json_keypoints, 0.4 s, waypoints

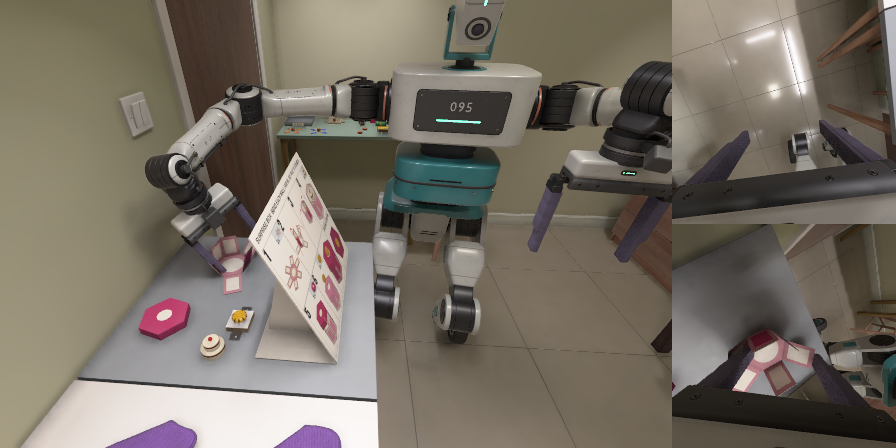R 395 -485 36, -32 21 -92, -79 48 38, 106. L 426 199 172, 0 0 -100, 0 -100 0, 128. Base. Camera 943 -115 512, -82 -19 -55, -22 98 -1
{"right": {"points": [433.1, -509.9, 147.1, 444.3, -515.7, 12.1, 344.7, -454.8, 60.3]}, "left": {"points": [425.6, 199.6, 291.6, 425.8, 125.3, 171.8, 425.7, 273.3, 171.4]}, "base": [0.0, 0.0, 0.000]}

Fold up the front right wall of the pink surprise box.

{"right": {"points": [432.1, -510.0, 138.9, 446.7, -518.5, 1.1, 336.8, -452.2, 56.2]}, "left": {"points": [427.1, 199.2, 291.4, 427.1, 125.1, 171.5, 427.0, 273.1, 171.4]}, "base": [-0.1, 0.0, 0.000]}
